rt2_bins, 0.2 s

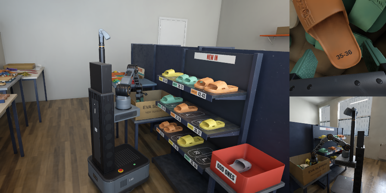R 480 290 693, 7 -13 -99, -89 -46 0, 94. Base. Camera -833 -1420 1375, 60 75 -27, 78 -62 3

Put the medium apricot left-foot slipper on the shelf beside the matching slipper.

0 142 117 147 135 140 76 1 128 128 128
